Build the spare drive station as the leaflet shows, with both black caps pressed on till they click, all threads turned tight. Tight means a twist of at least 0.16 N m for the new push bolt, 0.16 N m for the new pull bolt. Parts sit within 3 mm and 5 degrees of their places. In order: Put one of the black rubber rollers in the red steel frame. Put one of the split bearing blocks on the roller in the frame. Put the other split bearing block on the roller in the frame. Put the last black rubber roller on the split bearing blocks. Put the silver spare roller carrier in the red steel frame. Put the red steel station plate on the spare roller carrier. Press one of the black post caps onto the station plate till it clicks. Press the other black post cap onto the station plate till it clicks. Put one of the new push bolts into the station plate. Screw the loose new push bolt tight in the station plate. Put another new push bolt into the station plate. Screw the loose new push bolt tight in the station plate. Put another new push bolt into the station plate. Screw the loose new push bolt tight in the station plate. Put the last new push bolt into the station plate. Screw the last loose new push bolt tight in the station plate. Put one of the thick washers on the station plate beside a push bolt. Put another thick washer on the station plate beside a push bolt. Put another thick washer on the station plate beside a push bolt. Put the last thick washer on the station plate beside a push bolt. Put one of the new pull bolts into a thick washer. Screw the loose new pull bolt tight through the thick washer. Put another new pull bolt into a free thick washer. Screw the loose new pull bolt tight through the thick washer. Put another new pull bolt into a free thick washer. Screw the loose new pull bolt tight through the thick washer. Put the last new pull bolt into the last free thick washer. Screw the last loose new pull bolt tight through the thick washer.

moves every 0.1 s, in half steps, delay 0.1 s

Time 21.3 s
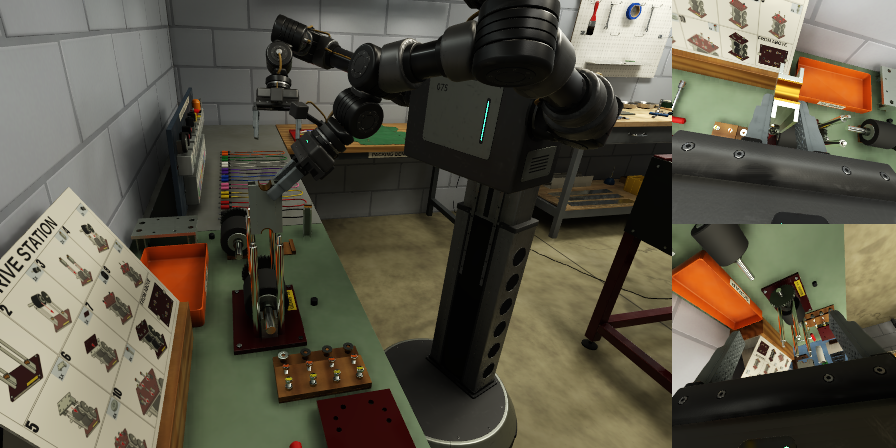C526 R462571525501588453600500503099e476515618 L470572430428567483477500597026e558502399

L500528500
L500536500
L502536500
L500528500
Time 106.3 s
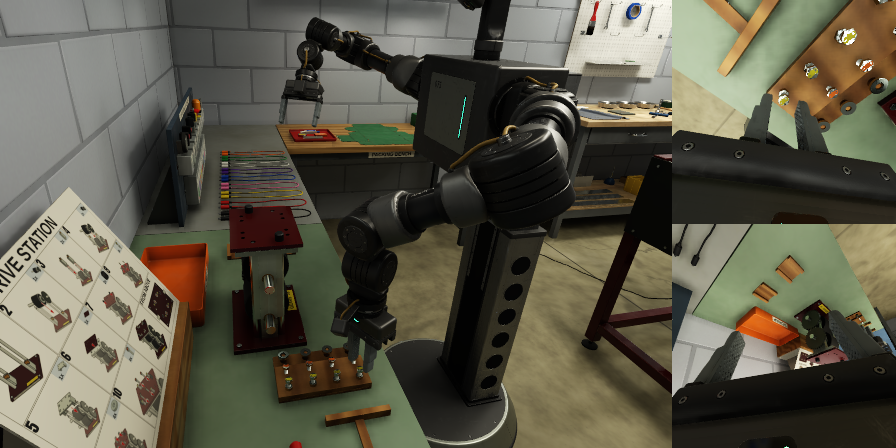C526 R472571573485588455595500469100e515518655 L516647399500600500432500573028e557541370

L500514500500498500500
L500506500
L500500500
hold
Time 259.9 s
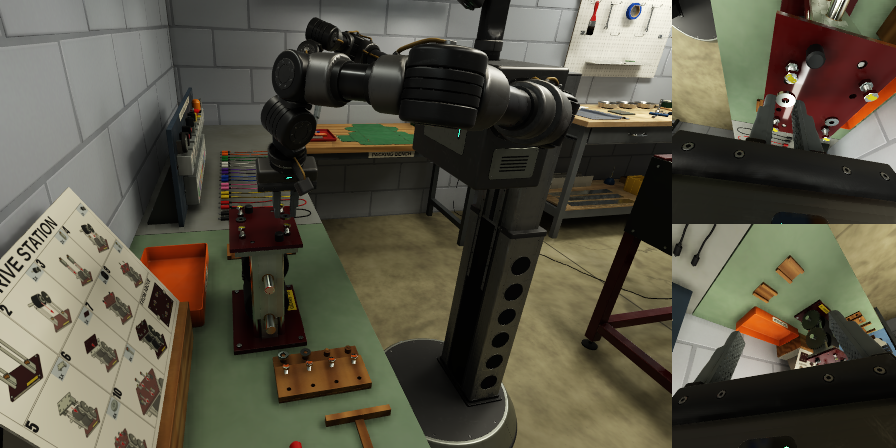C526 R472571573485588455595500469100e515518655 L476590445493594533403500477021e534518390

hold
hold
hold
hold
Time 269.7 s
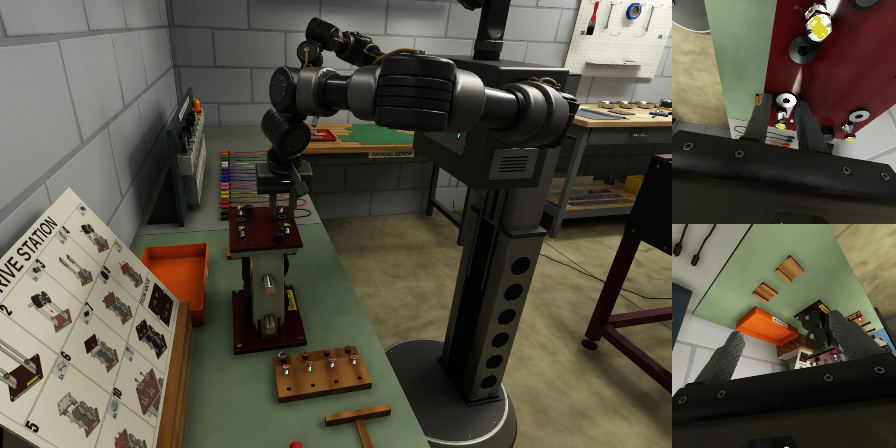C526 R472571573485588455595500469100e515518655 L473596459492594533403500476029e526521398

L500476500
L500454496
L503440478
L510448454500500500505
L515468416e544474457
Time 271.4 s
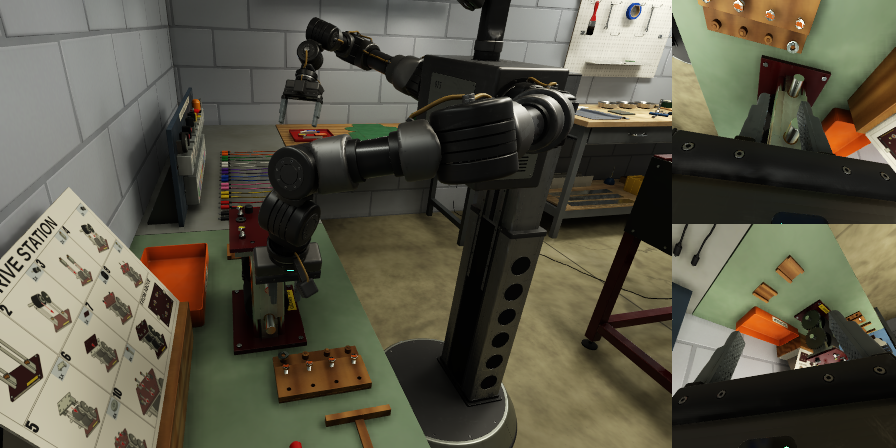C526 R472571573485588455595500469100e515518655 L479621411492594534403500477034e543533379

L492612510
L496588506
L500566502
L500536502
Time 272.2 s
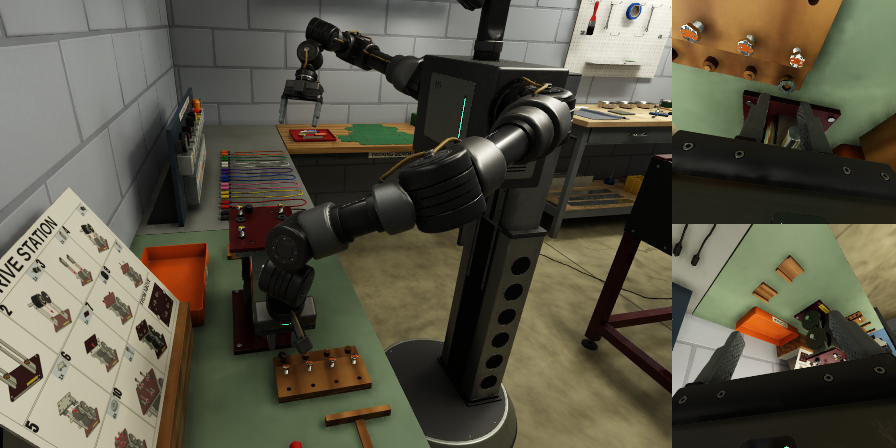C526 R472571573485588455595500469100e515518655 L478648413492594533403500476034e537550385

hold
hold
hold
L500516500
L500530500
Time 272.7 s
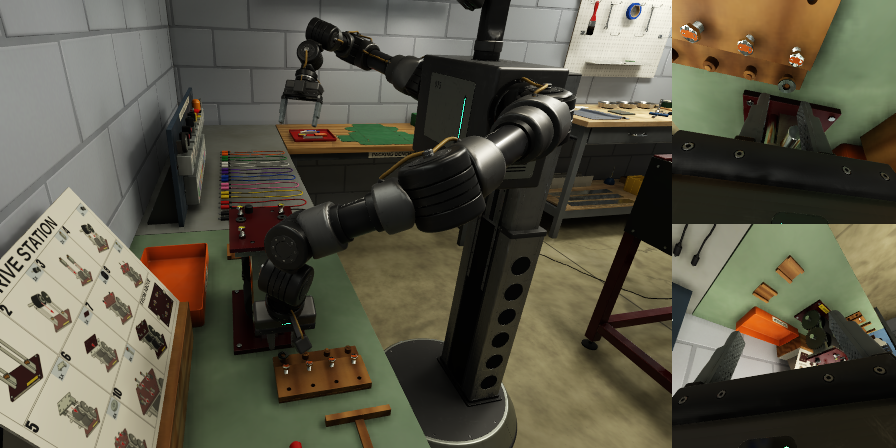C526 R472571573485588455595500469100e515518655 L478647413492594533403500477034e537550385

L502536500
L502526500
L500514500e494502506
hold
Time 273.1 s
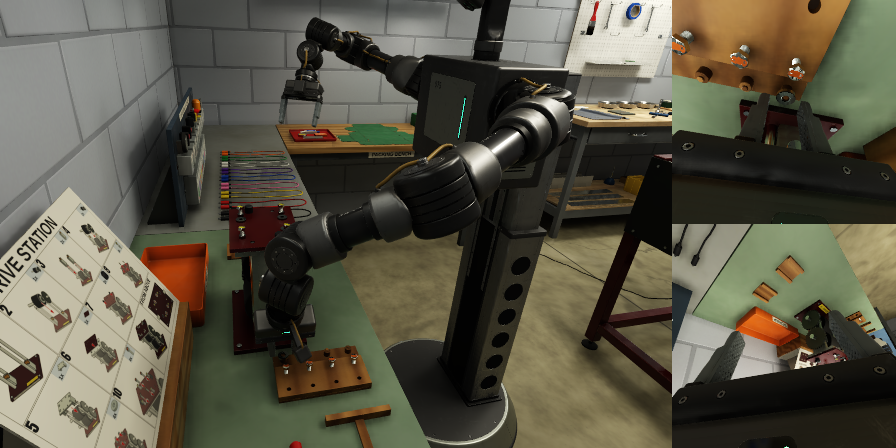C526 R472571573485588455595500469100e515518655 L478653413492594534403500477034e536554386

L500500500
hold
L500500498500498500476
hold
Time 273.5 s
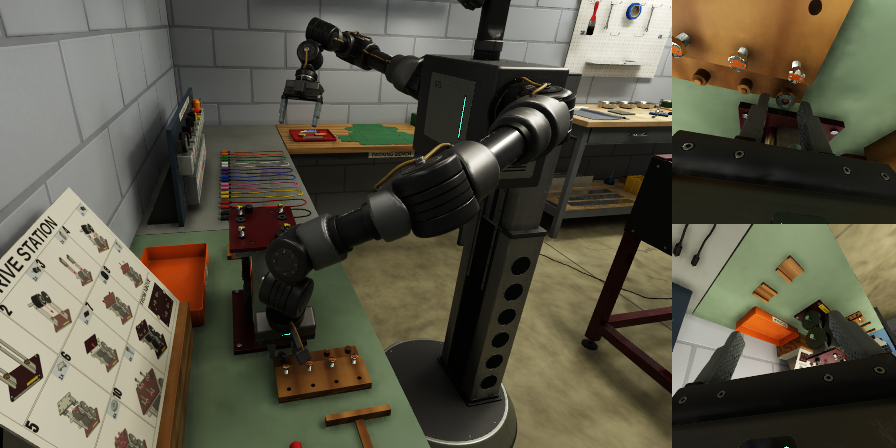C526 R472571573485588455595500469100e515518655 L478654413492594533403500477034e536553387

hold
hold
hold
hold
L500482500
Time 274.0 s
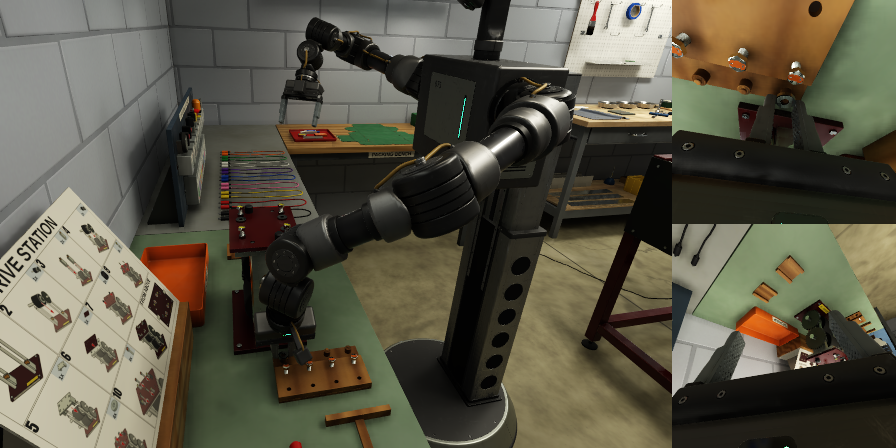C526 R472571573485588455595500469100e515518655 L478654413492594533403500476021e536553387

L502460496
L503428484
L507408472
L505384462
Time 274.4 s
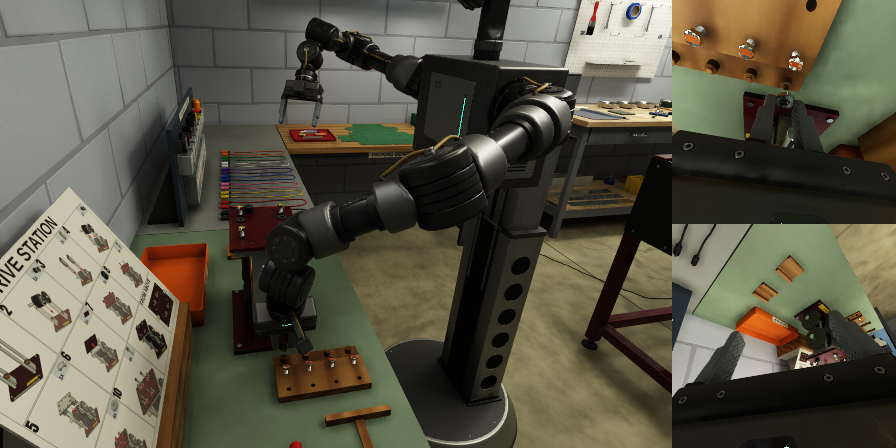C526 R472571573485588455595500469100e515518655 L478645411492594533403500476021e538549384

L505376458
L505372460
L501370464e518418489
L491366484e508416500
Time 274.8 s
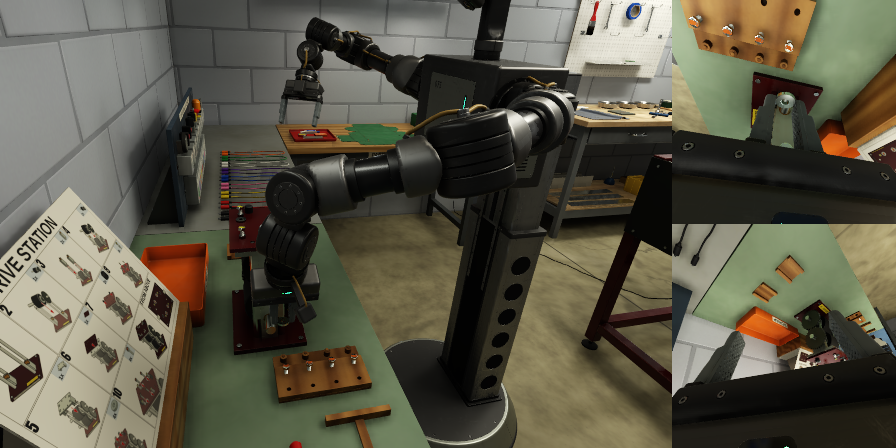C526 R472571573485588455595500469100e515518655 L479625405491594533403500476021e543535379

L480370507e491420518
L462384543
L450400568
L439424594
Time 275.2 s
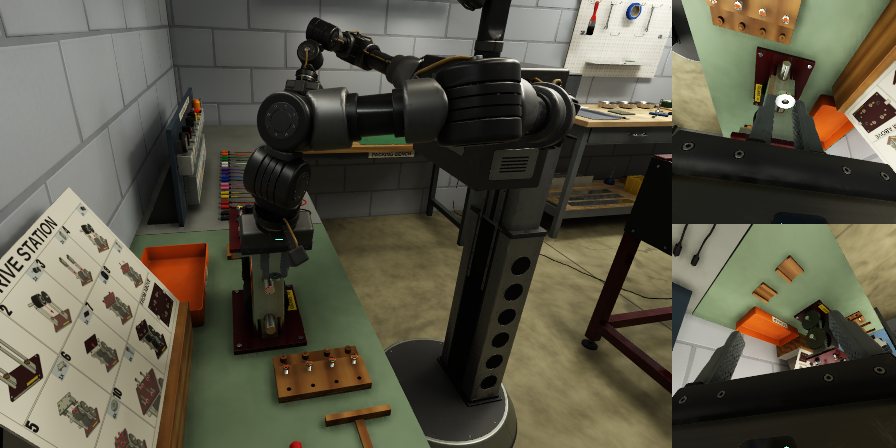C526 R472571573485588455595500469100e515518655 L476600405492594533403500476021e543521381

L436442604
L436456610
L436464610
L443482598
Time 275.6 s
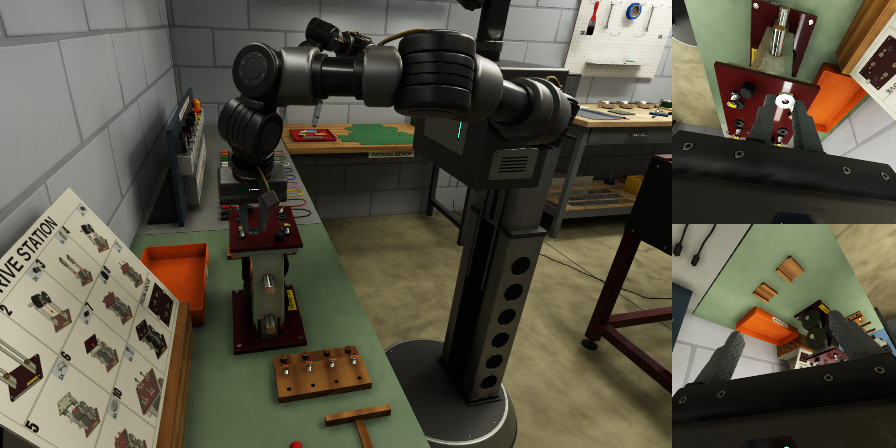C526 R472571573485588455595500469100e515518655 L464588423492594533403500476021e531514393

L453500578
L472524545
L489538518
L500532500
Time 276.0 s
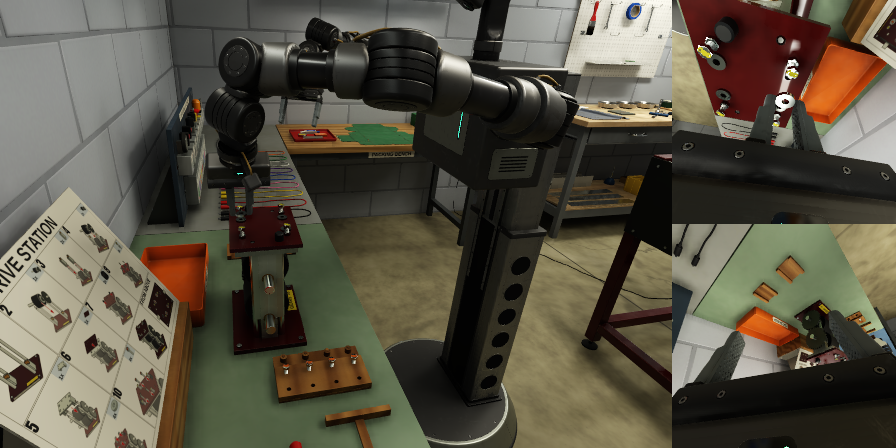C526 R472571574485588455595500469100e515518655 L454588440492594533403500476021e522514406

hold
hold
hold
hold
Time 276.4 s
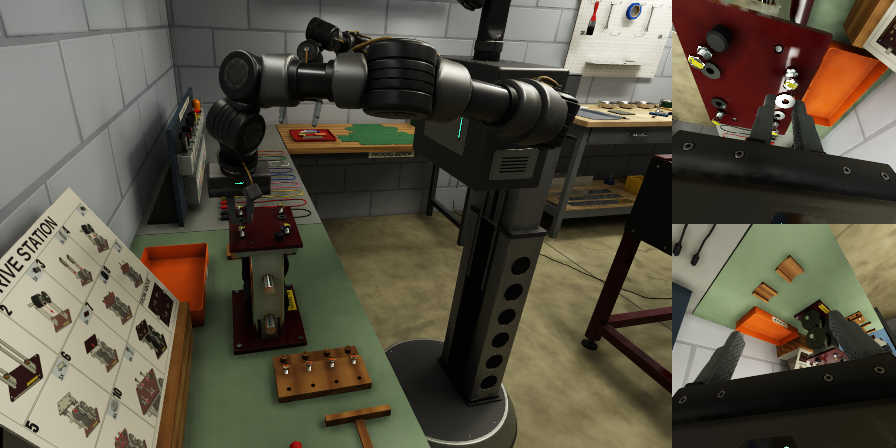C526 R472571573485588455595500469100e515518655 L455591439492594533403500476021e522517405

hold
L500516498
L500530498500502500500
L500536500
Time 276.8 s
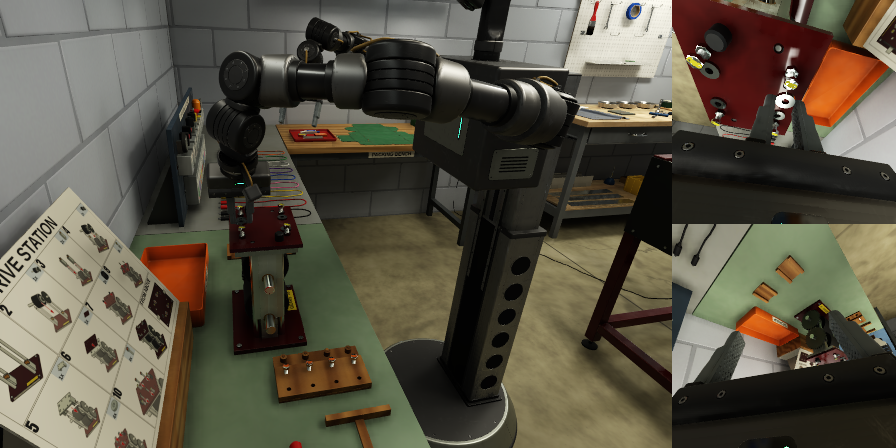C526 R472571573485588455595500469100e515518655 L454591439492594533403500476021e522517406

L498526500
L500514500
L500504500498500500510
L502502500498500500508
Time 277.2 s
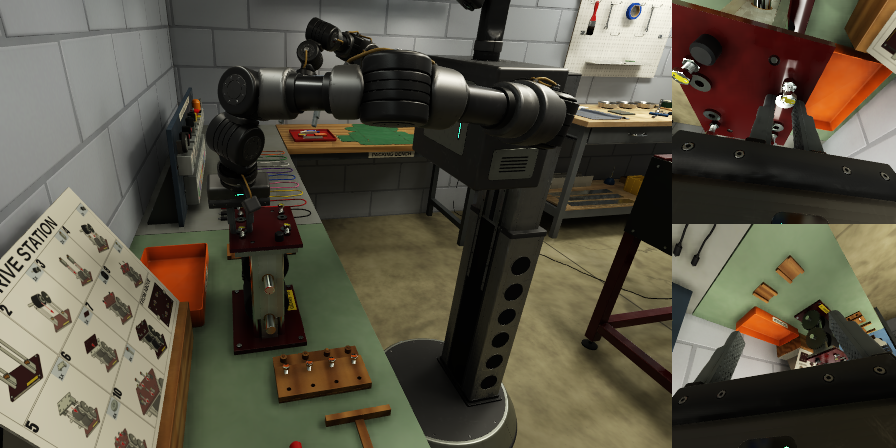C526 R472571573485588455595500469100e515518655 L454596439492594533403500477021e521521405

hold
hold
hold
hold
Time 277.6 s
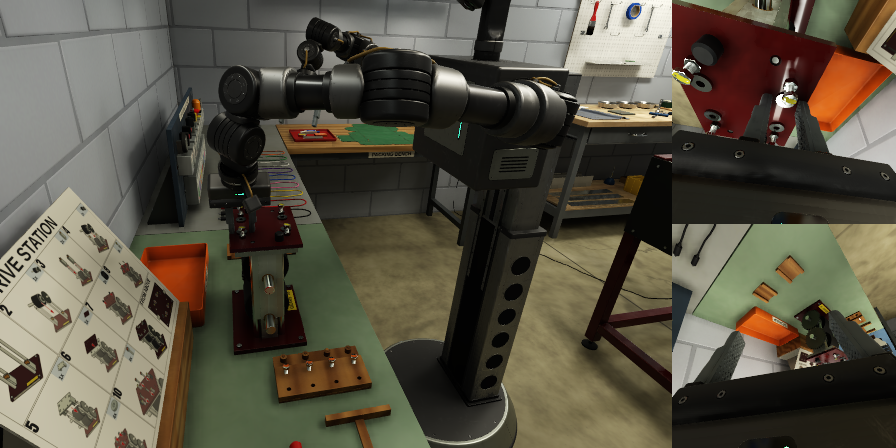C526 R472571573485588455595500469100e515518655 L454596439492594533403500477029e521521406

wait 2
L500478500e504480500
L502454498e508464500
L514440486498500500500
L535452473496500498497
L564478448492500498500
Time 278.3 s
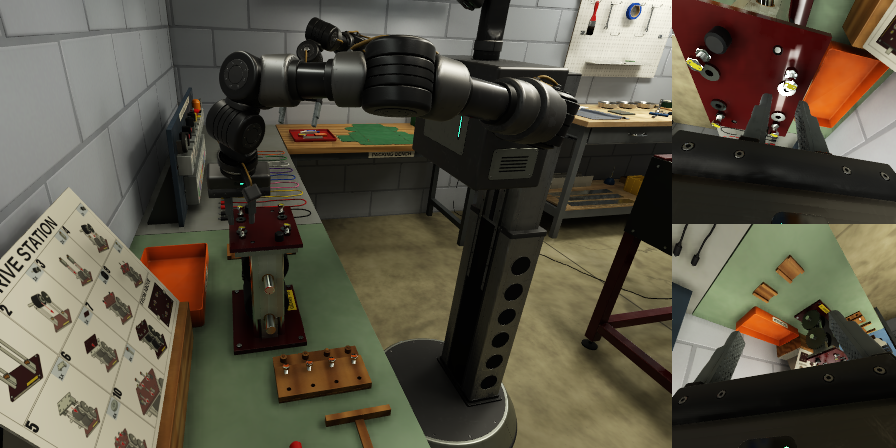C526 R472571573485588455595500469100e515518655 L455590439492594532403500477029e522515405

L586504431490500498500
L605532420486500498500
L609544426486500498500
L612556436484500495500
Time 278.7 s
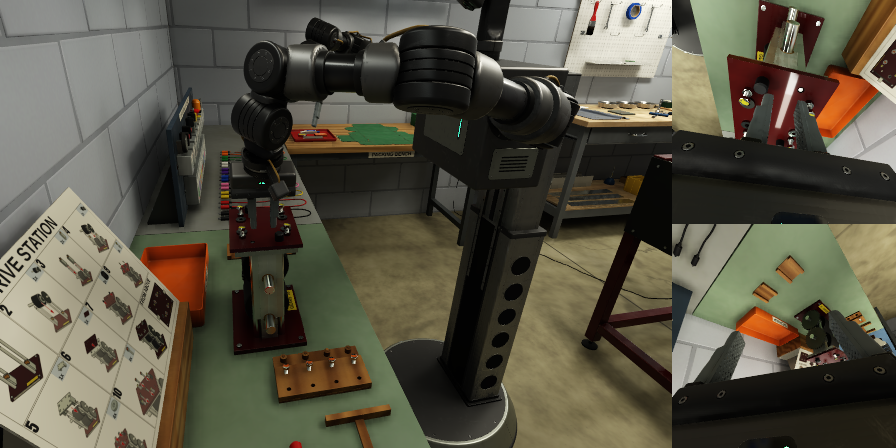C526 R472571573485588455595500469100e515518655 L467588429493596527403500477026e533513391

L612562446484500495500e570520434
L614570454484500495500e566522444
L612576458486500496500
L605588464486500496500
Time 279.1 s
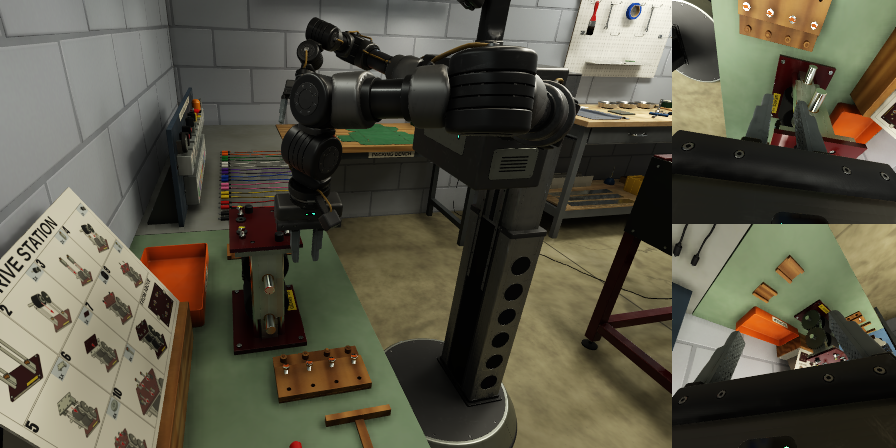C526 R472571573485588455595500469100e515518655 L491601416495599516403499477026e547518378

L591598469486500496500
L575612475486500496500
L557620482486500496500
L536624487488500496500e482564507
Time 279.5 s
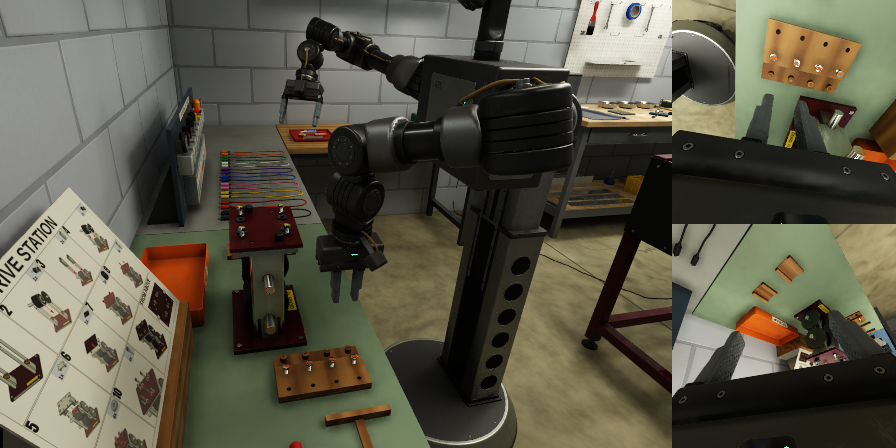C526 R472571573485588455595500469100e515518655 L509619410498600507403499477026e555527371

L520616493490500498500
L508594496
L504570498
L500538500
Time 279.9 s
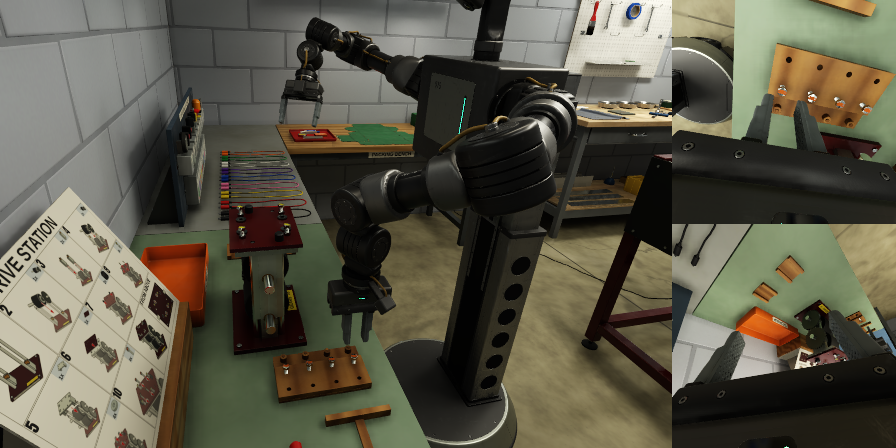C526 R472571573485588455595500469100e515518655 L514641408500600500403500477026e552539373

L500516500500500500500
L500502500
hold
hold
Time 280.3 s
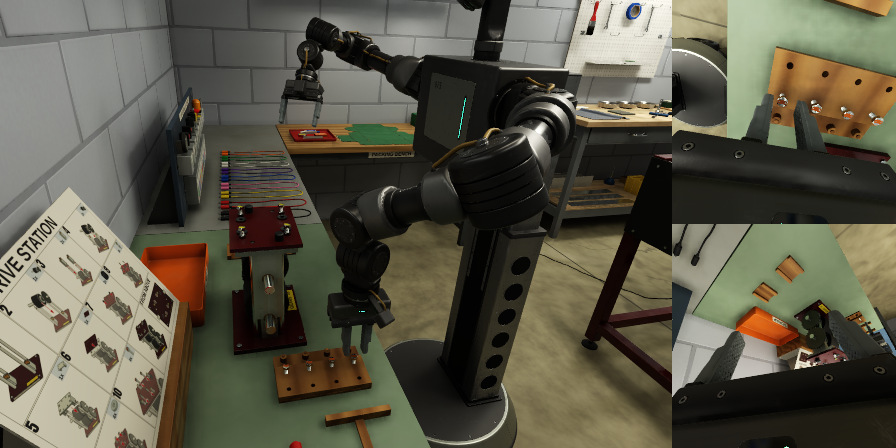C526 R472571573485588455595500469100e515518655 L514646408500600500403500477026e551542373

L500512500
L502526500
L502532502
L500526500
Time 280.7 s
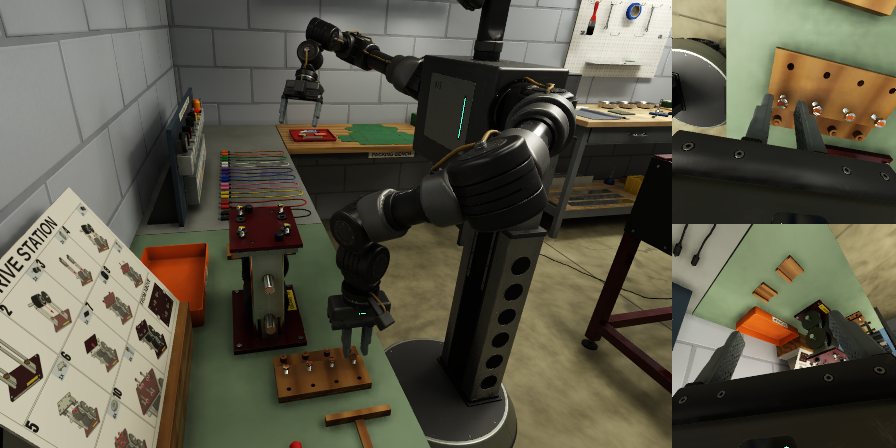C526 R472571573485588455595500469100e515518655 L514648408500600500403500477026e551544374

hold
L500504500
hold
L500500502500500500474
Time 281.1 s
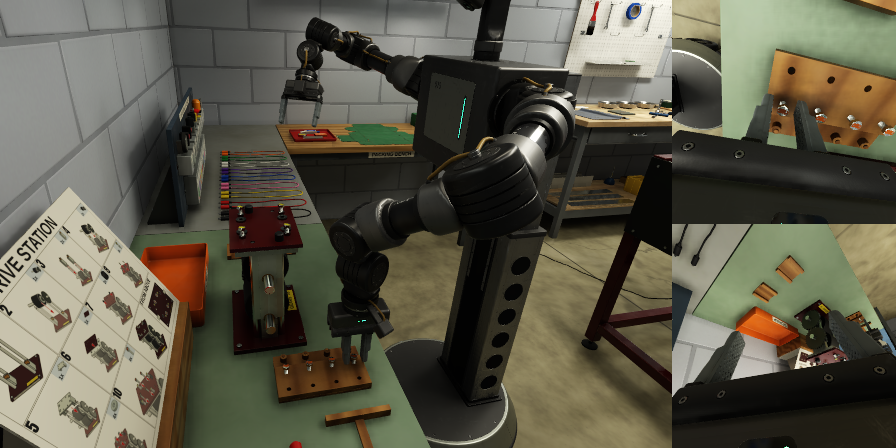C526 R472571573485588455595500469100e515518655 L514652408500600500403500477026e550546374

hold
L500500500
hold
hold
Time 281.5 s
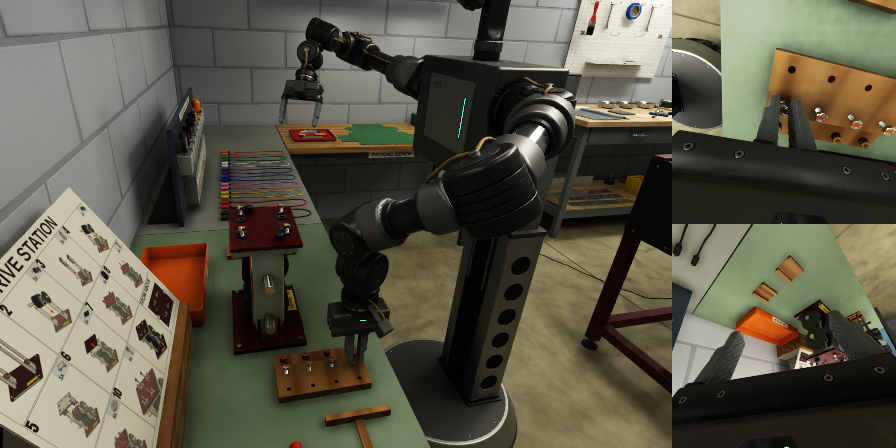C526 R472571573485588455595500469100e515518655 L514652408500600500403500477012e550546374

hold
L500480500
L500456500
L498420502e506444492
L496396504500498500500
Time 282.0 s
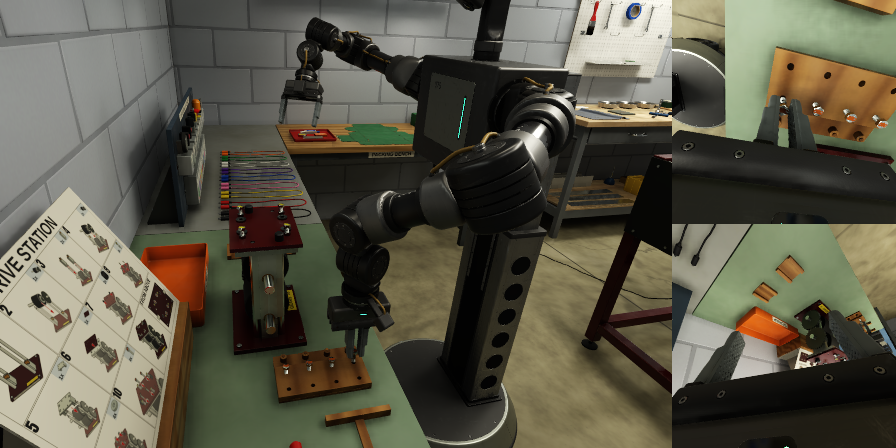C526 R472571573485588455595500469100e515518655 L514647408500600500403500477012e551544373

L484374513500490500500
L471368525500482500500
L457366535500474498500e473418525
L447370542500470498500e461404541
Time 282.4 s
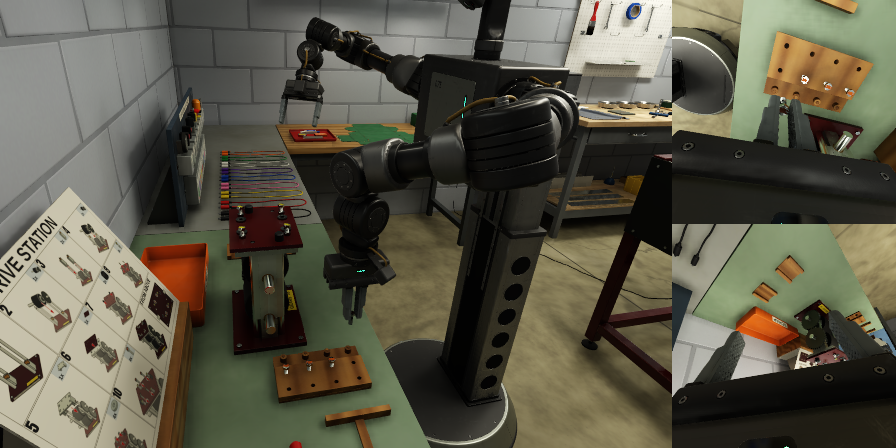C526 R472571573485588455595500469100e515518655 L512626410499600500404499471012e552531373

L440374550500466498500e454390556
L434380554500466500500e456392565
L428388558500464500500e453408572
L422394561500464500500e453414582
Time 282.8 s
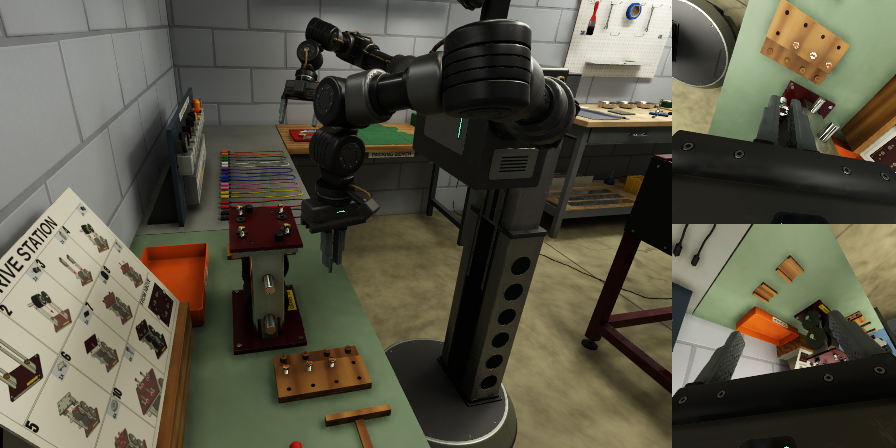C526 R472571573485588455595500469100e515518655 L499600420500600500414500450012e544511382

L410406565500462500500e445428594
L402422569500464500500e440448600
L391442574500464500500e430468614
L385462576500468500500e428480628
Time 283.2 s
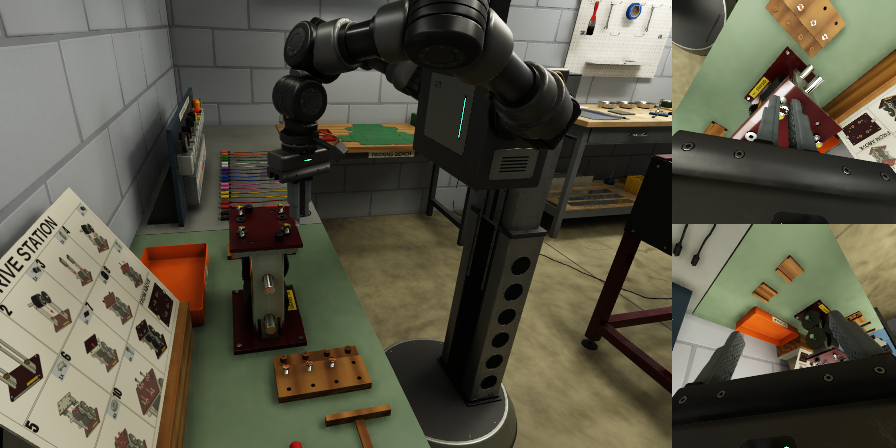C526 R472571573485588455595500469100e515518655 L482582433500600500429500430012e534497399

L379484576500472502500e423500639
L381500572500478502500
L402522559500486502500
L429538542
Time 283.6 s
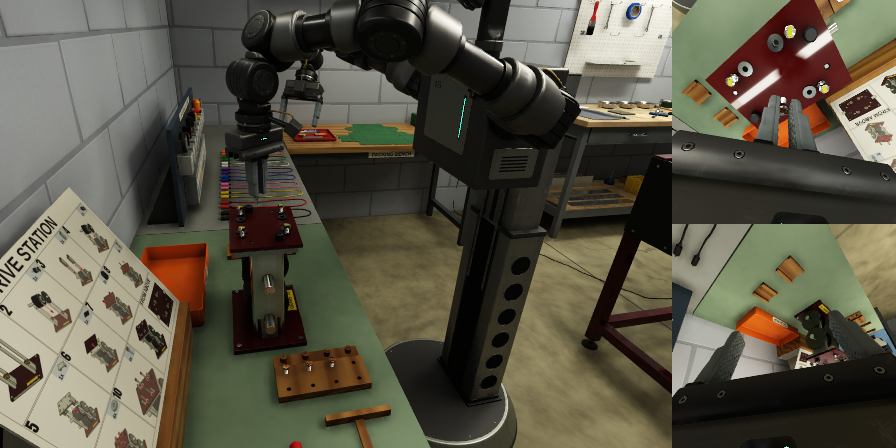C526 R472571573485588455595500468100e515518655 L460579447501600500442501418012e520497425

L461552521
L486552504
L498536496
hold
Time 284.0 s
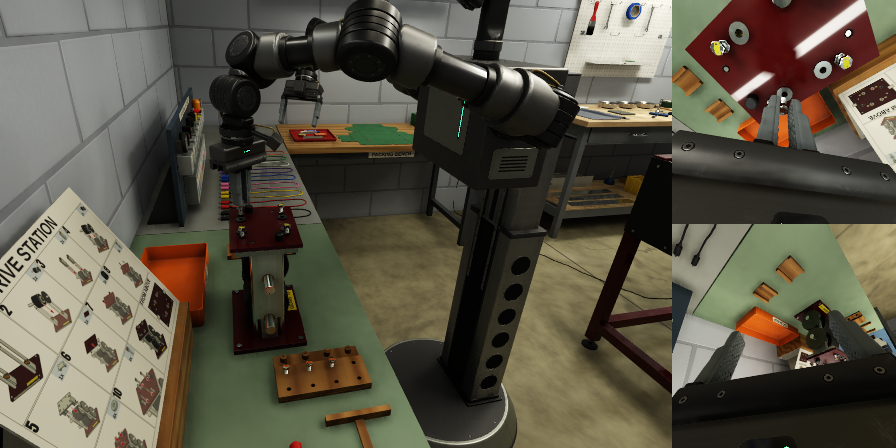C526 R472571573485588455595500469100e515518655 L452588451500600500443500418012e513505437

hold
hold
L502500500
hold
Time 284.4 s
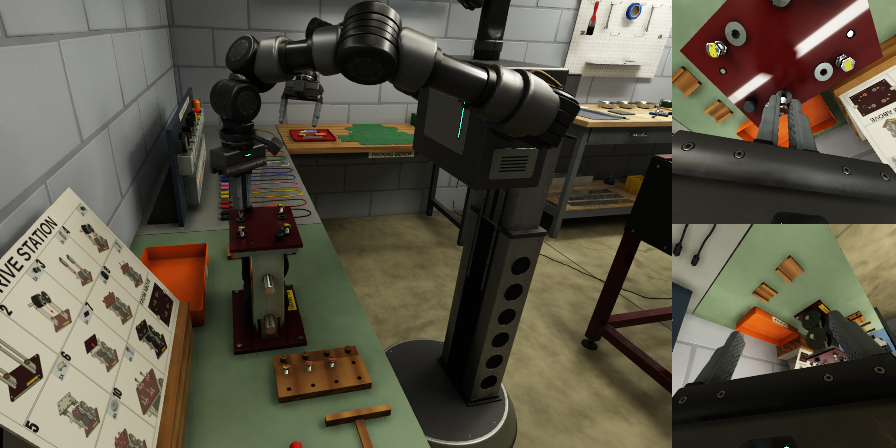C526 R472571573485588455595500469100e515518655 L452589451500600500443500418012e513507436

L500502498
L500506498
L500510498
L500512500
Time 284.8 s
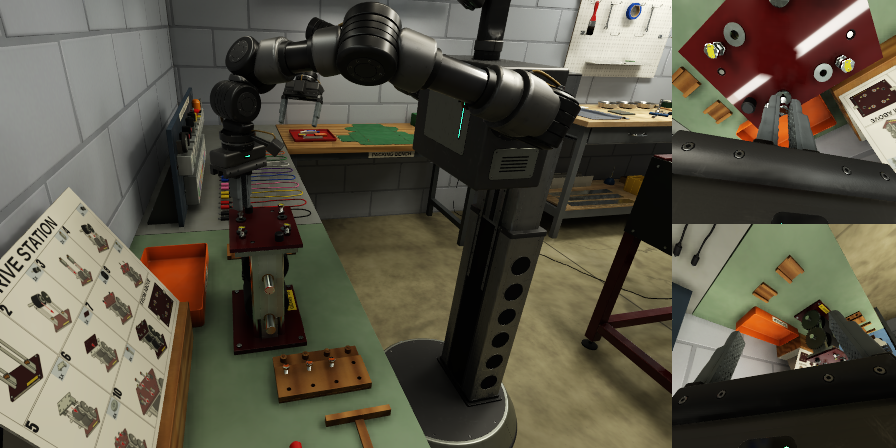C526 R472571573485588455595500469100e515518655 L452590451500600500443500418012e513507436

L500510500
L502512500
L502510498
hold
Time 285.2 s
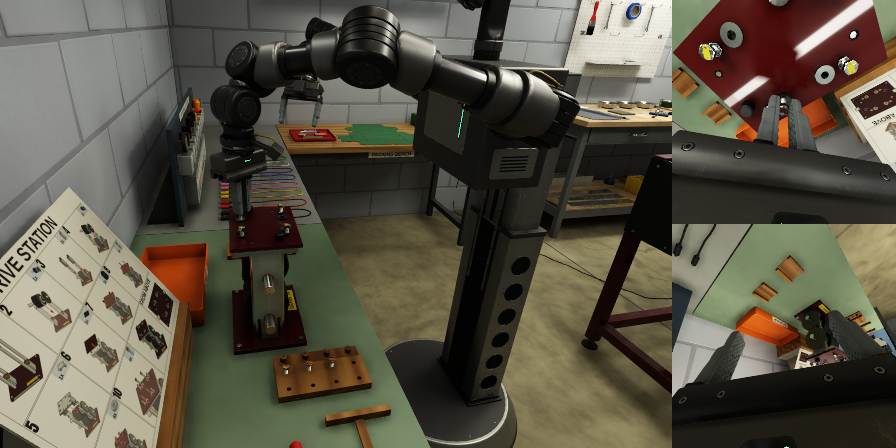C526 R472571573485588455595500469100e515518655 L453592451500600500443500418012e512508436

hold
hold
L500502500500486500500
L502506500500474500500
L502510502500458500500
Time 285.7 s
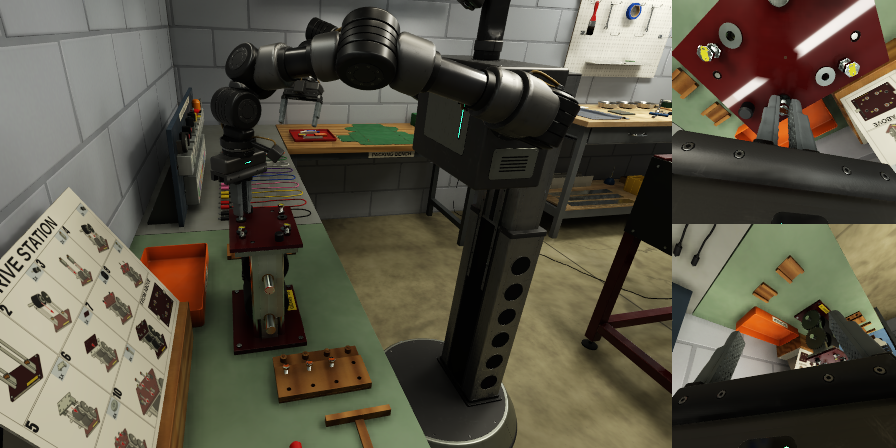C526 R472571573485588455595500469100e515518655 L453593451500600500445500416012e512509435

L502512502500450500500
L502512502500452500500
L502508500500464500500
L500502500500480500500
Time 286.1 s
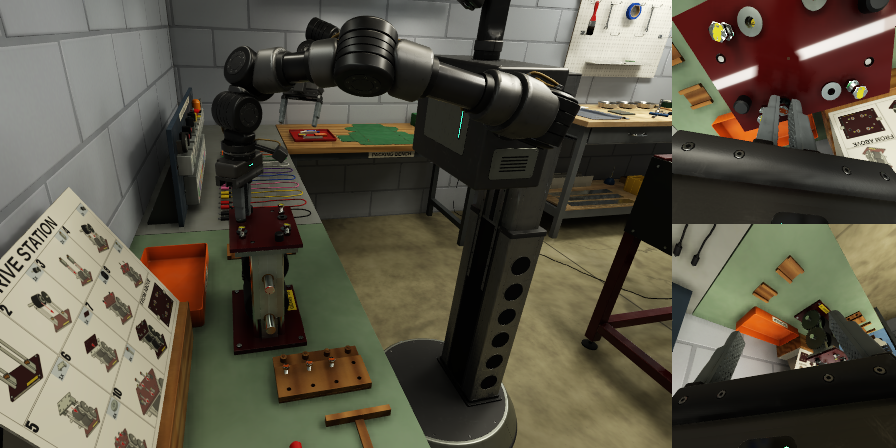C526 R472571573485588455595500469100e515518655 L453594451500600500468500405012e512512434

L500502500
hold
hold
L500502498500540500500
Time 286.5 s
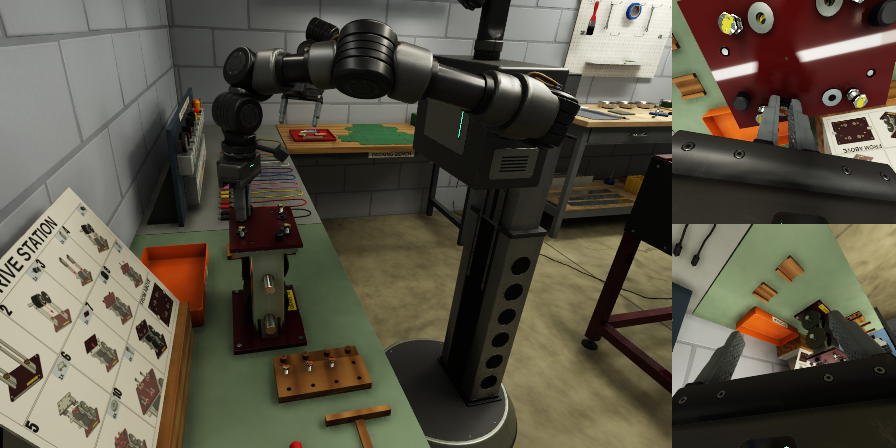C526 R472571573485588455595500469100e515518655 L453595451500600500480500402012e511513434

L498502496500584500500
L498502496500612500500
L498502496498614500500
L496502496498616500500
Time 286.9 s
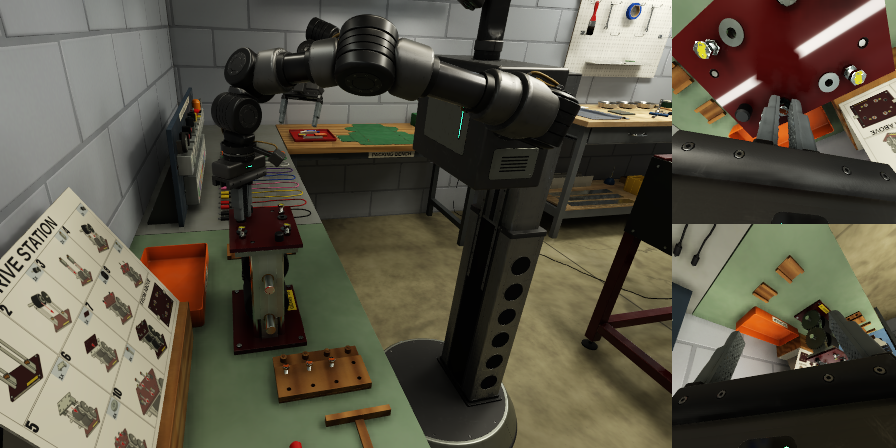C526 R472571573485588455595500469100e515518655 L453595451500600500449500414012e512511434

L496502498500616500500e500494508
L496502498500616500500e498504504
L496502500500616500500e496508506
L496502500500616500500e496506508
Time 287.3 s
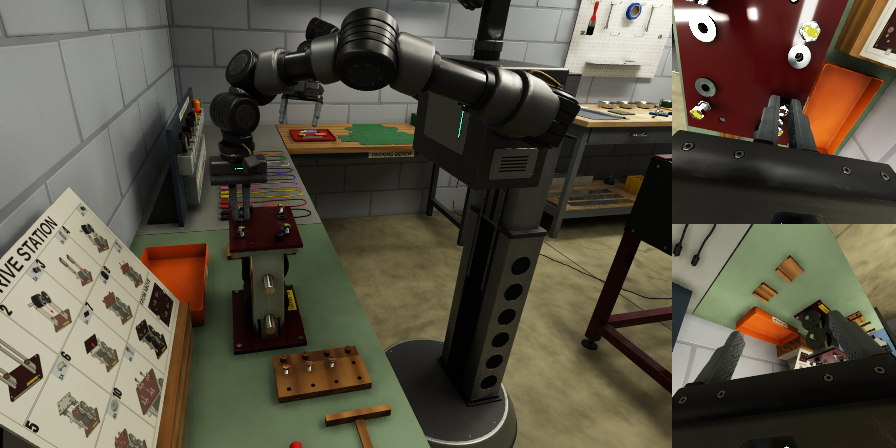C526 R472571573485588455595500469100e515518655 L452595450500600500402500482012e512509436

L498502502500614500500e498502506
L498502502500616500500e496506508
L498502502500606500510e496506508
L500502502500572500508
